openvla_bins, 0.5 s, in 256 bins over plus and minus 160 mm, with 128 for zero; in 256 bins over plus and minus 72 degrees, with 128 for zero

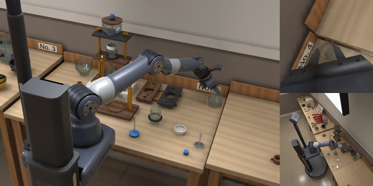R 412 -14 1966, 58 58 57, 26 53 -81, 48. Base. Camera 1878, 4 -84 -55

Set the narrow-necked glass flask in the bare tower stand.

122 94 106 128 128 128 96 128 128 128
